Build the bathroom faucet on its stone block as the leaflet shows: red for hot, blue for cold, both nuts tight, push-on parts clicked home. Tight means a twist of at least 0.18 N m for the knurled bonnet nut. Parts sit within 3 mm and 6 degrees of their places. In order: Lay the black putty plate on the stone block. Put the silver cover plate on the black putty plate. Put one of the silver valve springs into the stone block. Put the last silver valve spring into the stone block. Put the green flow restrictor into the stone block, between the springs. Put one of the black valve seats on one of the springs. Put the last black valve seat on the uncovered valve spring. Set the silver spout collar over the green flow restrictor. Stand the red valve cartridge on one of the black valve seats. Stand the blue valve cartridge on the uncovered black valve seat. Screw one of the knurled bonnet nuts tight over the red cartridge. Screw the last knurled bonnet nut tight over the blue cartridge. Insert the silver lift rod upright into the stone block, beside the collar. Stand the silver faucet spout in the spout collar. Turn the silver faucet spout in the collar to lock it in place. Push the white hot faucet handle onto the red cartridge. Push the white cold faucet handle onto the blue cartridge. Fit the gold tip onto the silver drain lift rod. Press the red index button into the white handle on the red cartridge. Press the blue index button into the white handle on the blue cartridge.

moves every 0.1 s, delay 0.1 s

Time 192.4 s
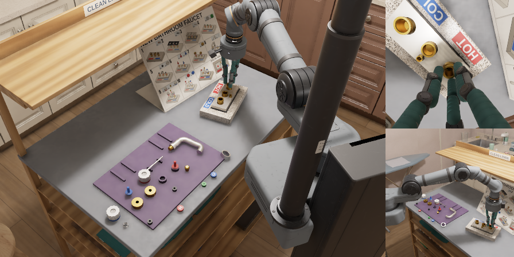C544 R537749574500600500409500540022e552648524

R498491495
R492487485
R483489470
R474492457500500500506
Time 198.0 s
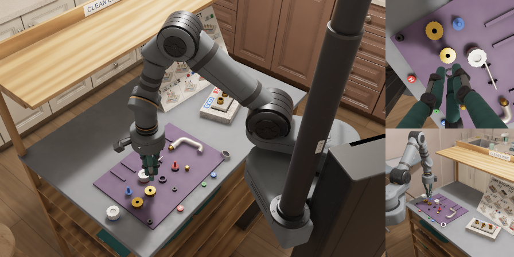C544 R469745453499600500408499540014e494617446

R535492558
R535494557
R534495559
R534496559
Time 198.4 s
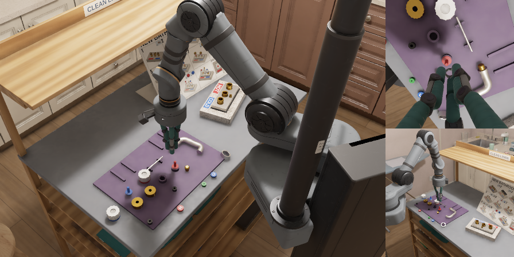C544 R486741481500600500408500540014e508614469

R534496558
R535497558
R535498559
R534499559
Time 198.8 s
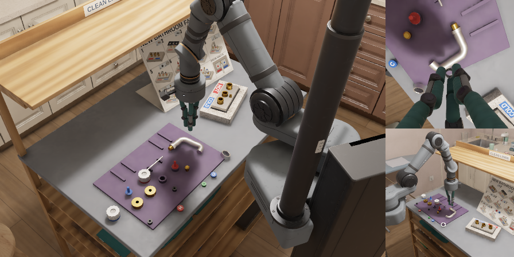C544 R499739503500600500408500540014e518614482

R534499558
R534500558
R534502557
R531503553
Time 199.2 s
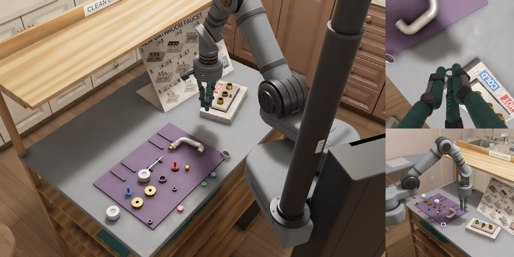C544 R514739529500600499408500540014e532618498

R527505546
R519506533
R512506520
R505504509
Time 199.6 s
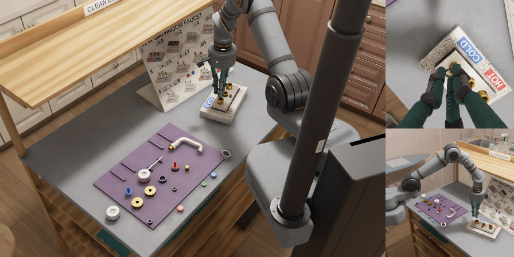C544 R526741548500600499408500540014e541626510

R501501503
hold
hold
R500506500
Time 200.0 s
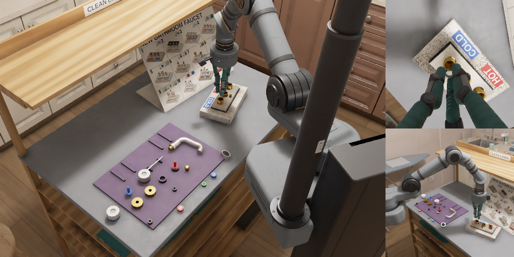C544 R527742551500600500408500540014e542627511

R499512500
R499514500
R499512500
R500510500
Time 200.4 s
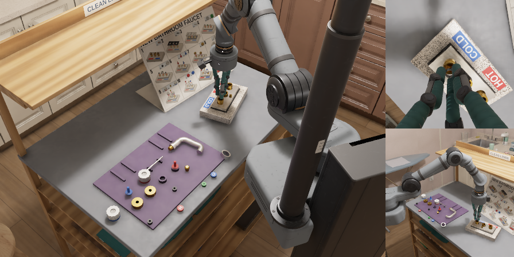C544 R527746551500600500408500540014e542630512

R500507500
R500504500
hold
hold
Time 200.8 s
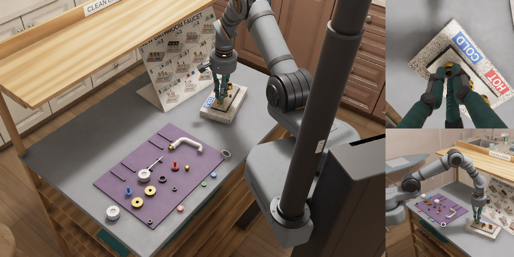C544 R527749551500600500408500540014e541632513

hold
R500500500500500500510
R500500500500500500508
hold
hold
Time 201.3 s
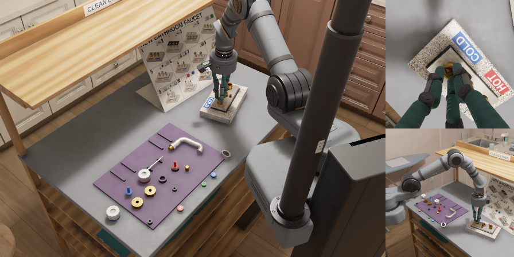C544 R527749551500600500408500540022e541632513

R500496498500499500500
R499489496500498500500
R497486484500496500500
R494488465500492500500
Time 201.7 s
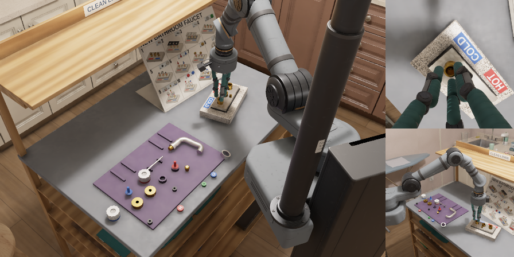C544 R527746549500600500408500538022e541630512

R491493450500488500509
R490497440500486500500
R490500436499486500500
R490502435499486499500
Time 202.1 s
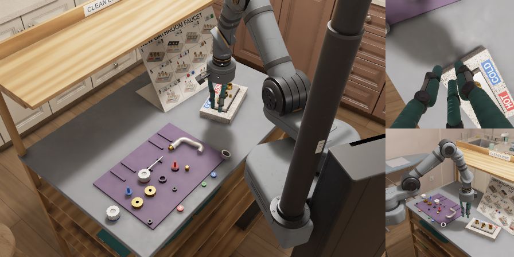C544 R523744527499600501402499521030e537619502

R490505435499485499500
R489506434499485499500
R490507437499486499500
R491507442499487500500
